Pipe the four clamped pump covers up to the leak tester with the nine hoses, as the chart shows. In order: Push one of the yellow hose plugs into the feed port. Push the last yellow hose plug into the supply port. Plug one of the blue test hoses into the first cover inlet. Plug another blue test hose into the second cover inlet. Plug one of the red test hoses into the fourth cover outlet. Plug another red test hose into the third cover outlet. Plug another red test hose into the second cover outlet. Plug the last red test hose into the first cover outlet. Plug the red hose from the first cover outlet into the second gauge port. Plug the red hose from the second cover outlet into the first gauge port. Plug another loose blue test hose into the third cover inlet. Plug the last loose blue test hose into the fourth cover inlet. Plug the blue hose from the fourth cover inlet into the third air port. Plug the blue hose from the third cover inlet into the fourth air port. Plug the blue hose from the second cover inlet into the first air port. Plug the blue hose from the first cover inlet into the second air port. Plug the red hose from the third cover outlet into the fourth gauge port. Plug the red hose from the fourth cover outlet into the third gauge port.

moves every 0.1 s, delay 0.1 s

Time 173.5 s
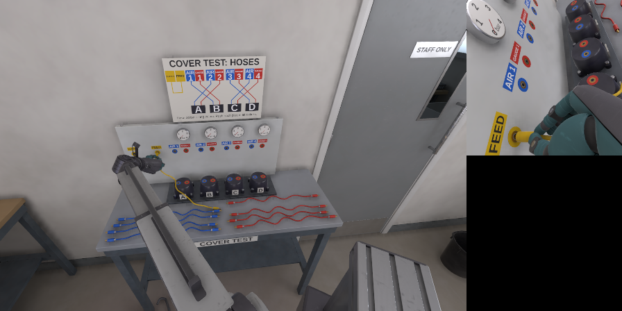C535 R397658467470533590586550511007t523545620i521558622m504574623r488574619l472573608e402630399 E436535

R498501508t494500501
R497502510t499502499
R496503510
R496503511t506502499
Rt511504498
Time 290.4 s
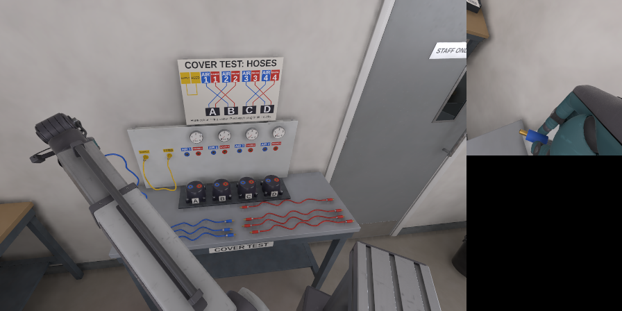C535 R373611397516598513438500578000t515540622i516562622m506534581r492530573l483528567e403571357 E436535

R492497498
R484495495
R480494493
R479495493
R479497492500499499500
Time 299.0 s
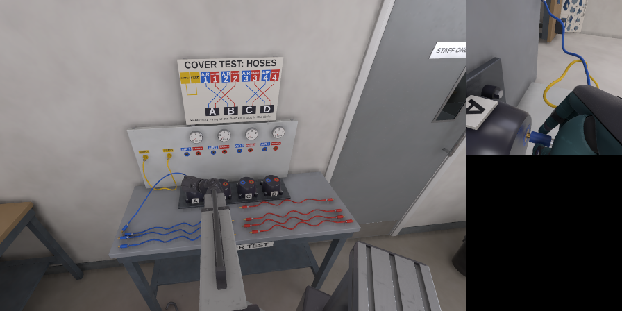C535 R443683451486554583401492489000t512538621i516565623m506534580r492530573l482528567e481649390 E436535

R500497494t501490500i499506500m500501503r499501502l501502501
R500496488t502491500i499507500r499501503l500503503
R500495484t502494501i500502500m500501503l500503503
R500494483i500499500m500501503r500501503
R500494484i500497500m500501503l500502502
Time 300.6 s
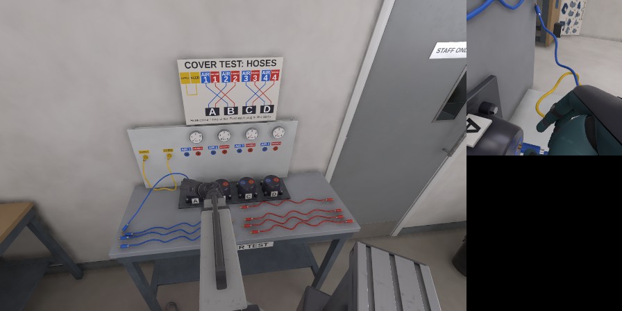C535 R444680442486554583401492489015t521526622i521567623m505546603r489540595l480536582e481646381 E436535

Rm499514509r499516510l499506507
Rm500509506r500512507l500504505
Rm500507505r500509506l500504505
Rm500506505r500507505l500504504
Rm500506504r499506504l499504504
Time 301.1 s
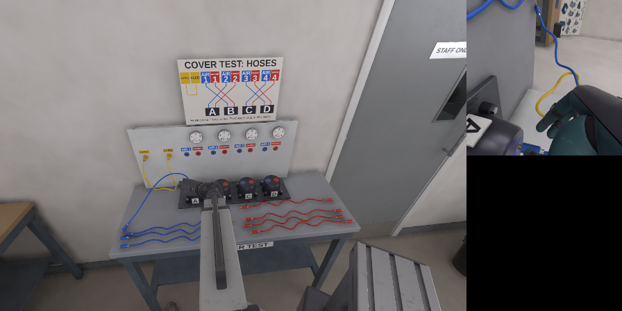C535 R444680442486554583401492489026t521526622i521567623m504567618r488563612l478546595e481646381 E436535

Rm500505504r499506504l499504504
R499499501r499506504l499504504
R499497504496499500500r500506503l500504503
R499496507491498500500l500505503
R498494510488497500500l500505503
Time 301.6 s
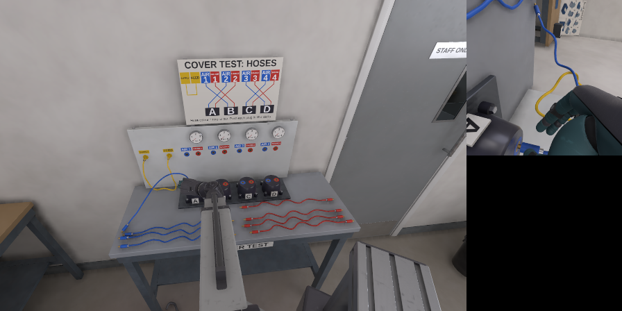C535 R444680442486555582401491488030t521526622i521567623m504574623r487572619l477553601e482646383 E436535

R498493512486497499500l499505503
R497493512485498498500l499505503
R497494511486498497500l499505502
R498494510486499496500l499506502
R498495509487500496500l499506502
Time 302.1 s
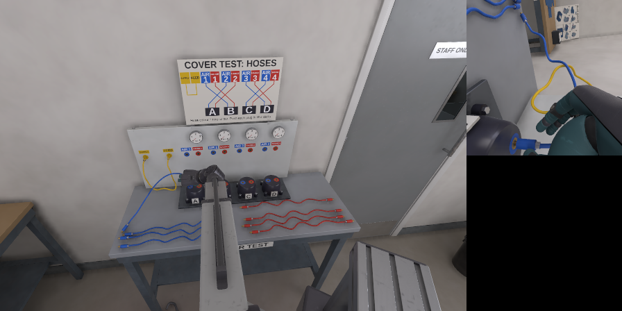C535 R443677447484574566401491486030t521526622i521567623m504574623r488574619l476560605e481637396 E436535

R497497508489501496500l499505501
R497499507491501497500l499506501
R498500506492501497500l498507501
R498500506493501497500
R498500506493501496500l498507500
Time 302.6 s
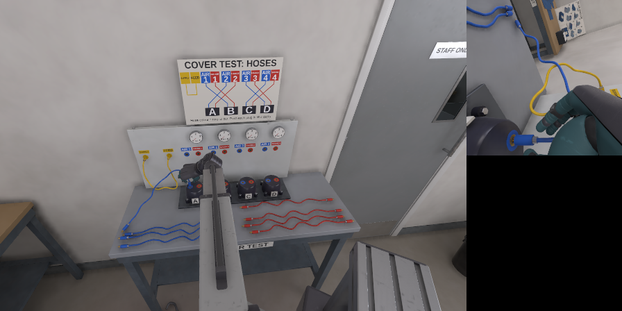C535 R443676450489585551401494488030t521526622i521567623m504574623r488574619l475568607e479631407 E436535

R498500506493502496500
R498500506493502496500
R498500505493502497500
R498500503
hold
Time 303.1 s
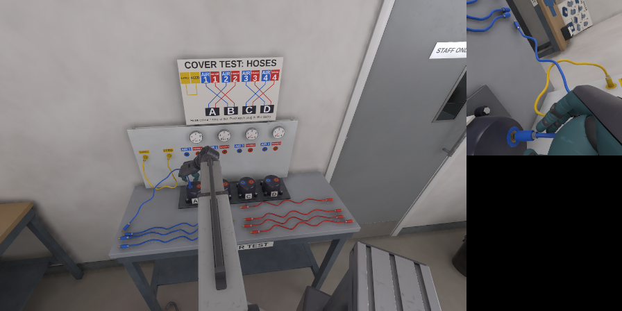C535 R443676453496592539400500492030t521526622i521567623m504574623r488575619l473575608e476628415 E436535

hold
hold
hold
hold
hold
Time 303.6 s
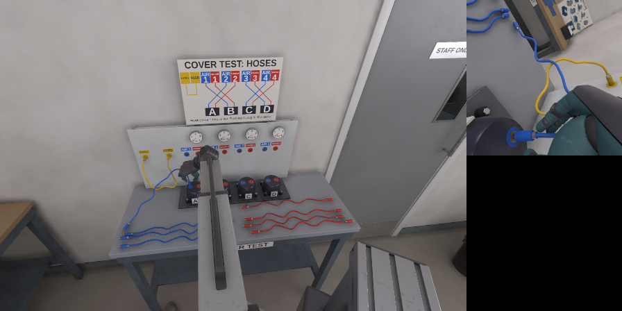C535 R443676453497593538400500492030t521526622i521567623m504574623r488575619l472575608e475628415 E436535

hold
hold
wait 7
R496500503
R494501504
R495501504
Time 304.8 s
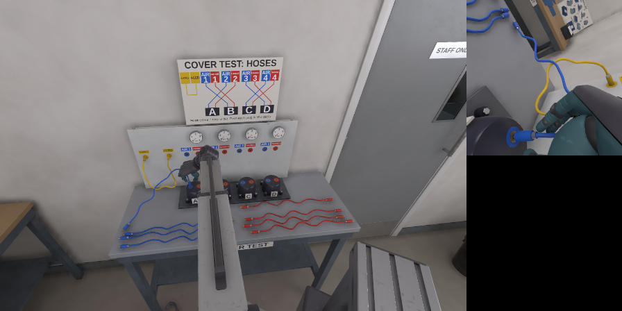C535 R443676453497592538400500492030t521526622i521567623m504574623r488575619l472575608e475628416 E436535

R497500502
hold
hold
hold
Rt500513501i500488498
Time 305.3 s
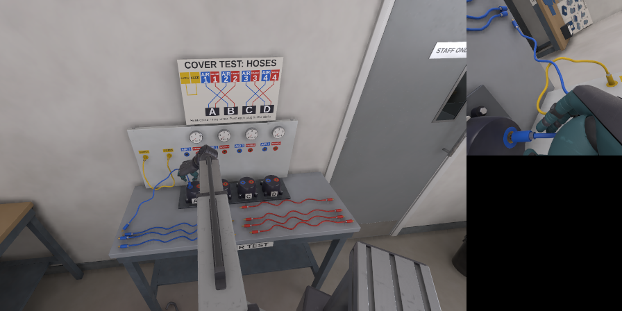C535 R441677454497592538400500492030t521526622i521567623m504574623r488574619l472575608e474628416 E436535

Rt501519498i500485497
Rt501517498i500485497
hold
hold
hold
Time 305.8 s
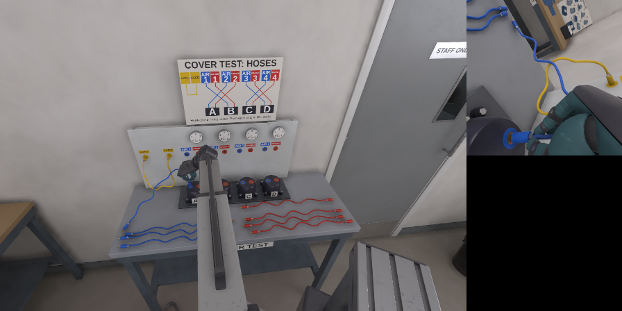C535 R441677454497592538400500492011t522540622i522557622m504574623r488574619l472575608e474628416 E436535

hold
hold
hold
hold
hold
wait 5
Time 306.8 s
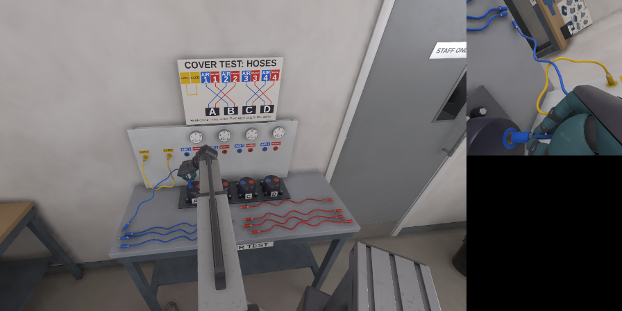C535 R441677454497592538400500492011t522540622i522557622m504574623r488574619l472575608e474628416 E436535

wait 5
R499502501
R500504500
R500504499t500506498
R501504499t501510496
R501505498t501514494
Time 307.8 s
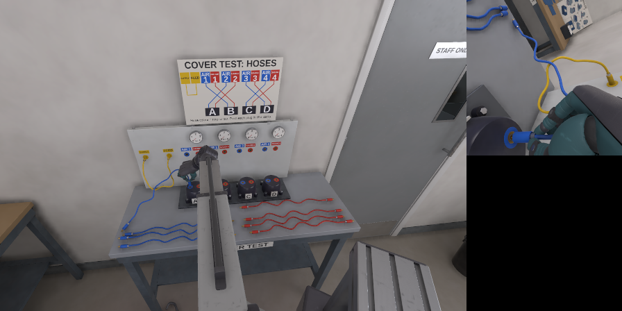C535 R441677454496592538400499492010t521540622i522557622m504574623r488574619l472575608e474628416 E436535

R501505497t502517491i499490496
R500506498499500499500t503520489i499489496
Rt504521488
Rt505522487
Rt505523486
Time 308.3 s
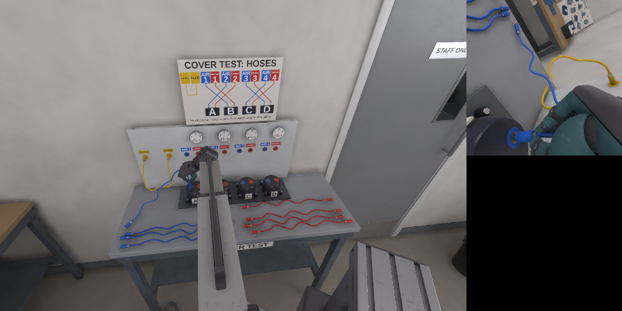C535 R442678454497593538400500492008t520543620i521558622m504574623r488575619l472575608e475629416 E436535

Rt506523485
hold
R500505499
hold
R501505498
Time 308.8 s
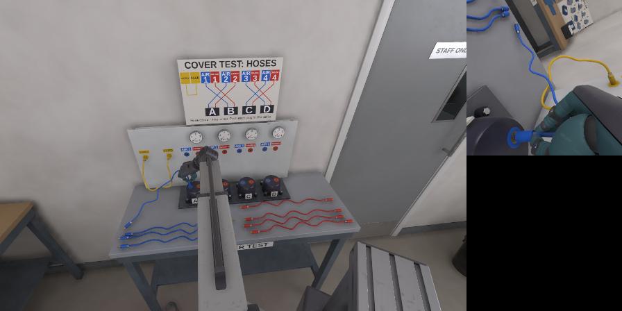C535 R442678454497593538400500492007t520545620i521558622m504574623r488575619l472576608e475629416 E436535

hold
R500507499
R500509500t502500501
R500510500t504500502
R500511500t505500502
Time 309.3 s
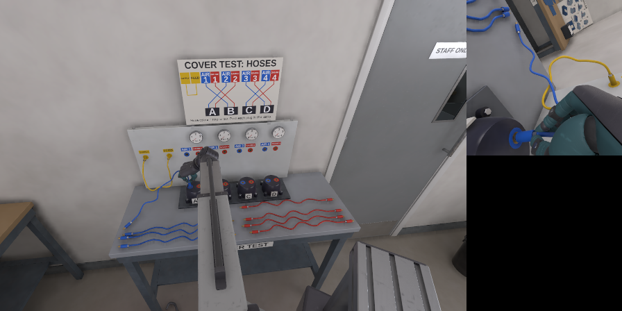C535 R442678453497593538400499492007t520545620i521558622m504574623r488575619l472576608e475629416 E436535

R500512501t507502501
R500512501t508504499
Rt509506497
R499509500
hold
hold
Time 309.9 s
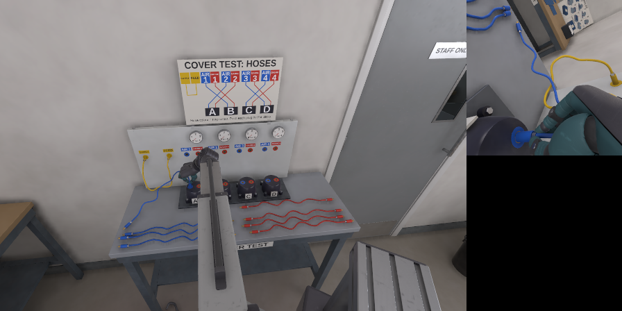C535 R442679454497593538400500492008t521543621i521557621m504574623r488575619l472575608e475630416 E436535

Rt501489503i500507501
Rt503472502i499510501
Rt507468501i498510501
Rt505477499i499510500
Rt499494499i500509500
Rt495508500i501503501
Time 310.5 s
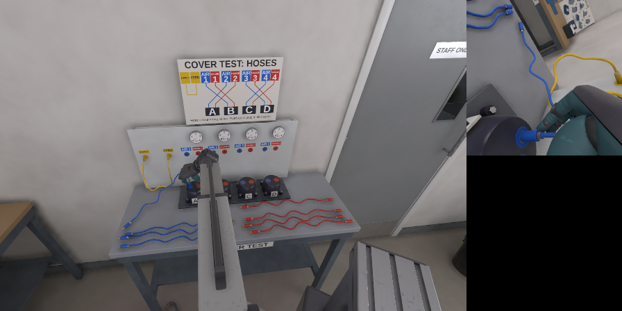C535 R442681453497593537400500492041t526514623i519567622m504574623r488575619l472576608e475631415 E436535

Rt495512500i501499501
Rt498511500
Ri501497500
hold
hold
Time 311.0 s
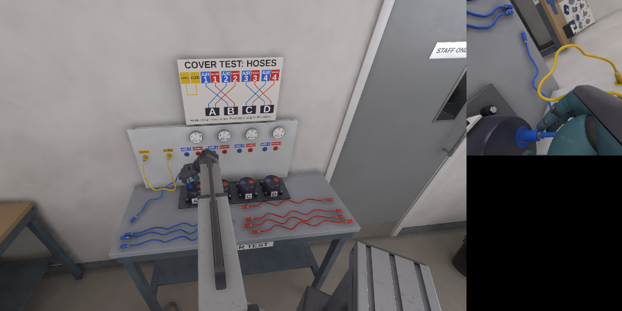C535 R442681453497593537400500492033t522524623i521569623m504574623r488575619l472576608e475631415 E436535

hold
R500494494501500500500
R500487487502500500500
R501483480507500501500
R501482477513500501500
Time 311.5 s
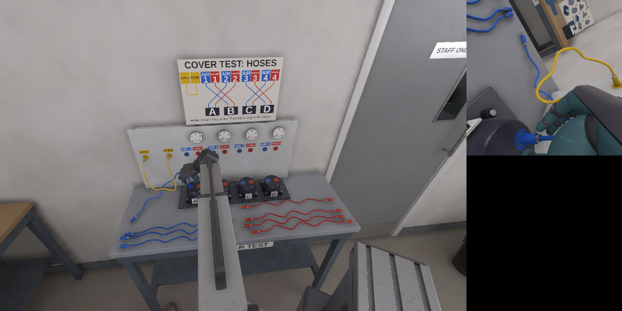C535 R443679450497592539400500492030t522526623i521568623m504574623r488575619l472576608e475629412 E436535

R501482475516500501500
R500484478515500501500
R500489486509500501500
R499495494
hold
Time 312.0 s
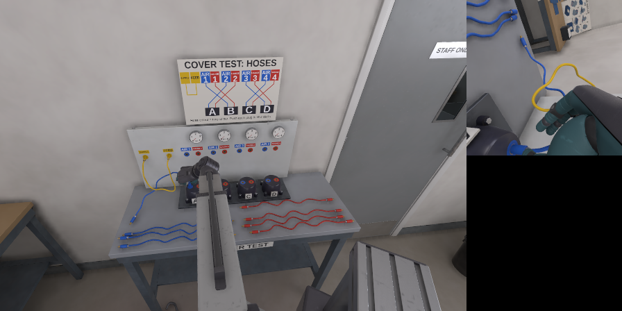C535 R444671441496581558400500493030t522526623i521568623m504574623r488575619l471574608e477627392 E436535

hold
hold
hold
hold
hold
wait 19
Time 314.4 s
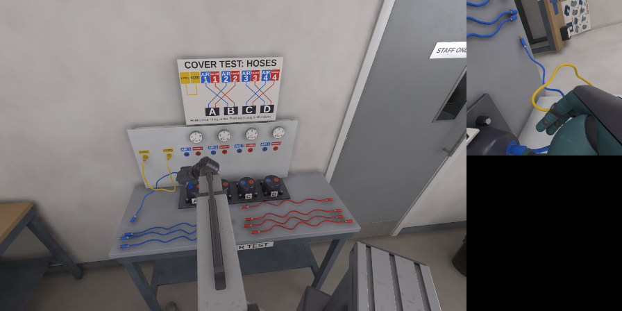C535 R444671440496581558400500493030t522526623i521568623m504574623r488575619l471574608e477626392 E436535

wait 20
R498493496502496496500t493503499i494503500m501472481r501470484l505483498
R499488492504492492500i494501500m502462464r503456458l509463481
R501484487505487488500i495500500l510462463
R504481483506484485500t498500500i498498500
R512481477506482481500t501511497i501490498l505492477
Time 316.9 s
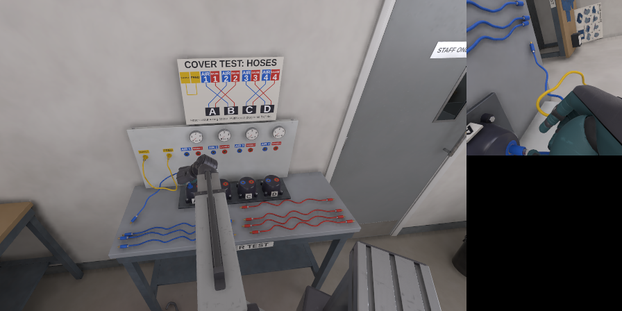C535 R444669438498580560402511483011t516528622i516569623m506539594r489551609l478540594e476623391 E436535

R521487471505481478500t499500500i500498500r503480471
R501497496500500500500t500499500m500500499r503478465
Rr501497488
Rr500499496
hold
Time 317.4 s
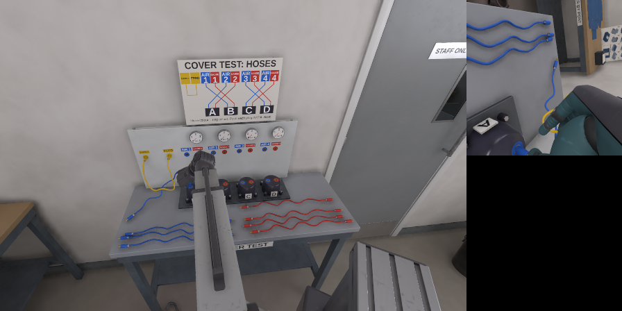C535 R447668436502579561408525471007t515530622i515566623m506536587r491532579l482532570e474620392 E436535

hold
hold
hold
hold
hold
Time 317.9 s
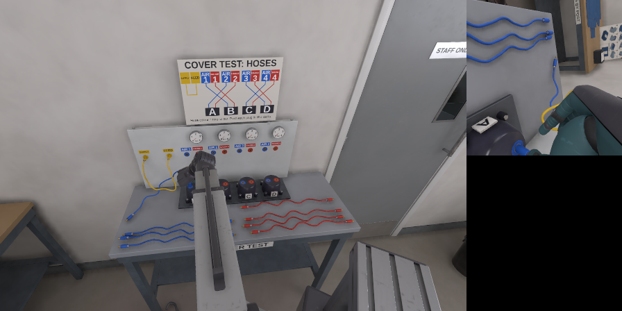C535 R447668436502579562408525471008t515529622i515567623m506536587r491532579l482532570e475620391 E436535

hold
hold
R503500499
R506500498
R508500498
R508500498
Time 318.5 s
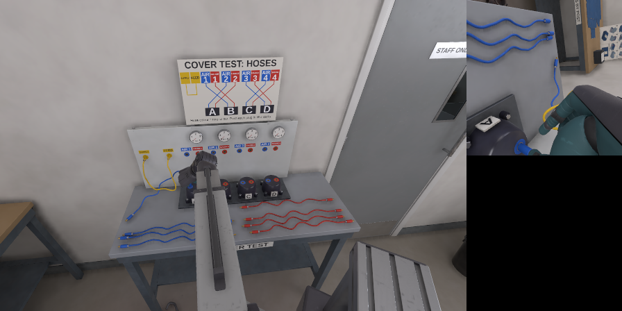C535 R448668435502579562408525471008t515529622i515567623m506536587r491532579l482532570e476620391 E436535

R509500498
R509500498
R508500498
R508500497
R508500497
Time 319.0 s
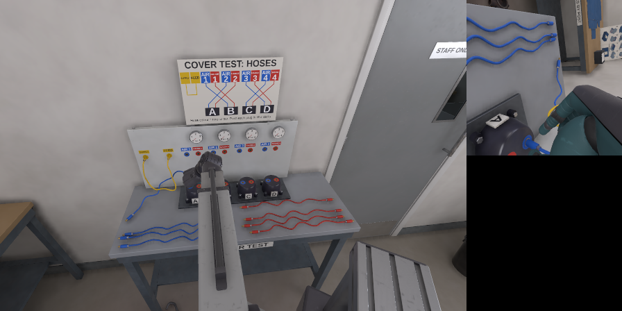C535 R453668434502579562408525471008t515529622i515567623m506536587r491532579l482532570e480620390 E436535

R507500498
R504500499
hold
hold
hold
hold
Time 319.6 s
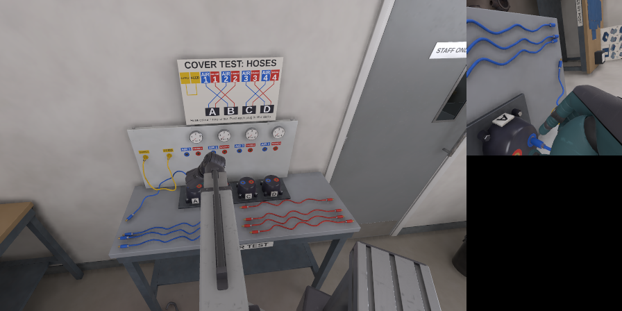C535 R457668433502579562408525471008t515529622i515567623m506536587r491532579l482532570e483620389 E436535

R503501497500496496500
R508503492500492490500
R513506487499488484500
R517508483498485480500
R520509480495482478500
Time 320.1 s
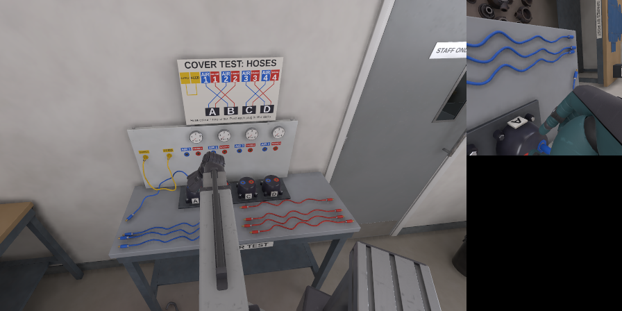C535 R461670429506578562418539459008t515529622i515567623m506536587r491532579l482532570e482619388 E436535

R522510478493480476500
R524511478491479475500
R524511477489480475500
R523510478487481475500
R522511479485481475500
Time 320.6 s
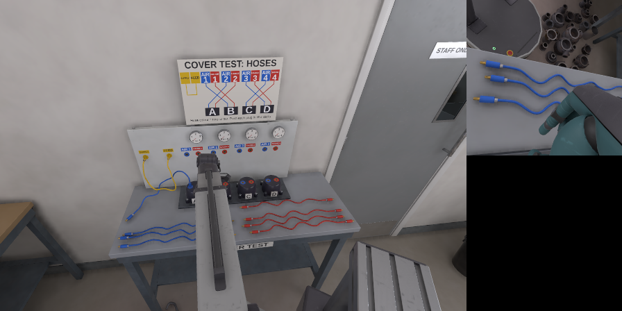C535 R473675419517581556455557431008t515529622i515567623m506536587r491532579l482532570e477618387 E436535

R518513483484482477500
R514516487483484479500
R507521493481485480500
R501524499481487481500
R497524502481488483500
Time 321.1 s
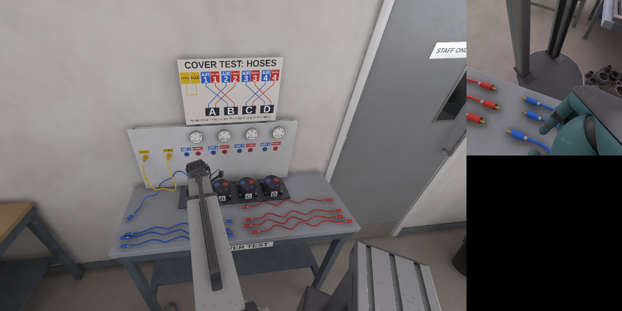C535 R482684410536585538505539408008t515529622i515567623m506536587r491532579l482532570e467628391 E436535

R497523502483490485500
R498519501486492488500
R498513501490495491500
R498507501495497495500
hold
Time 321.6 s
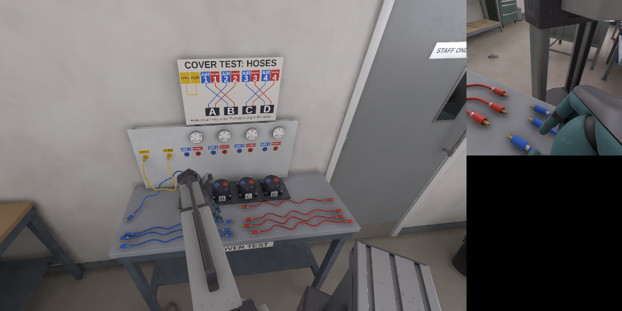C535 R482693410549584524525513404008t515529622i515567623m506536587r491532579l482532570e455645401 E436535

hold
hold
R504506500498501500500
R510512501497502500500
R513517502496503499500
R513518503496503499500
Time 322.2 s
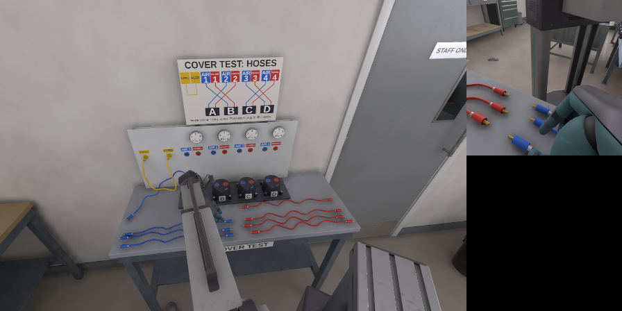C535 R484695410550584522525510404008t515529622i515567623m506536587r491532579l482532570e457648403 E436535

R511517502497502499500
R507514501498501499500
R504511501498501499500
R503510501
hold
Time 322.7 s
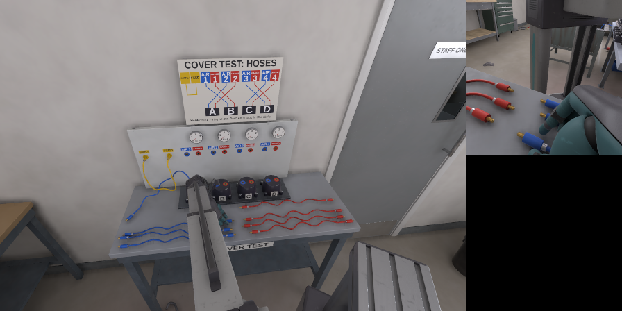C535 R490704411552584515521504402008t515529622i515567623m506536587r491532579l482532570e461657407 E436535

hold
hold
R499501501500500499500t499503500i500496499
R499501501500500498500t499505500i500495499
Ri500496499
Rt499504500i500501500
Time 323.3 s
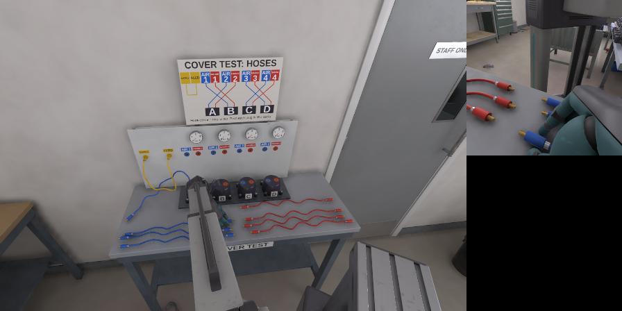C535 R490706411554583514521503402005t516530622i516563622m506536587r491532579l482532570e461658407 E436535

R499502500t499504500
Rt499504500i500503501
Rt498504500i499507501
R500502500t498505500
Rt498505500
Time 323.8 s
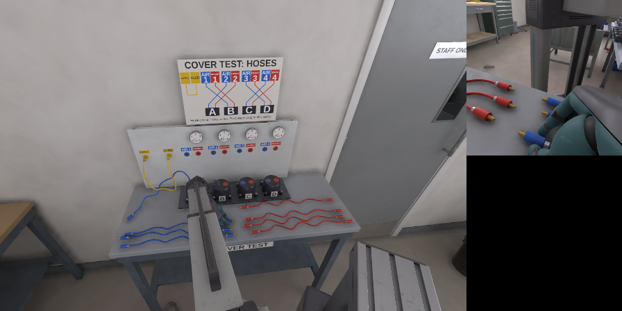C535 R490706411554583514521503402001t517534622i516564622m506536587r491532579l482532570e461659407 E436535

hold
Rt498505499
Rt497505499
hold
Rt498505498i500495499
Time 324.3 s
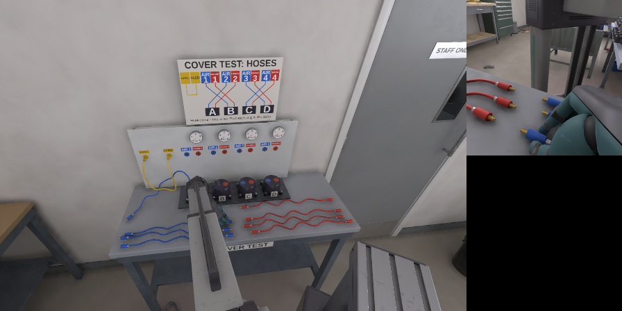C535 R490706411554583514521503402000t517539622i516566623m506536587r491532579l482532570e461659407 E436535

Rt500516492i503481495m500499496r500499496l500500498
Rt502527484i505469489m500498496l501499496
Rt503529482i506466487m500498496r500499496
R499502501t503528483m500498496r500499496l502500496
Rt503527484m500498496r500499496l502500496
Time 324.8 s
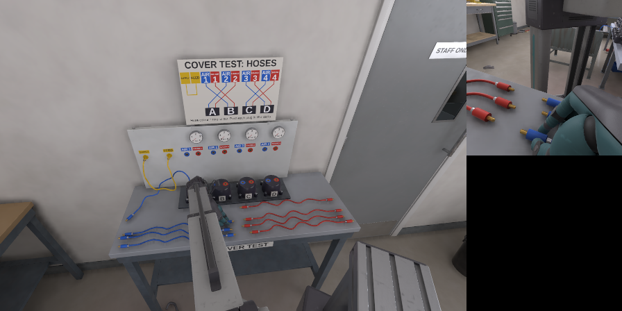C535 R490706411554583514521503402000t517542621i516564622m506536585r491531576l482531567e461659407 E436535

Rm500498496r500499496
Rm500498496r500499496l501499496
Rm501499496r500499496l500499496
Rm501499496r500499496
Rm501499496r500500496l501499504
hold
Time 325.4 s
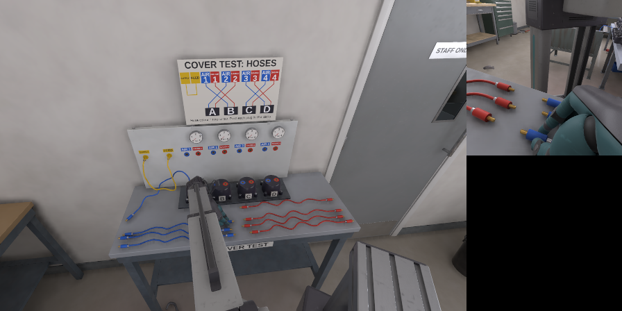C535 R490706411554583514521502402000t517542621i516564622m507534579r492529569l484530559e461659408 E436535

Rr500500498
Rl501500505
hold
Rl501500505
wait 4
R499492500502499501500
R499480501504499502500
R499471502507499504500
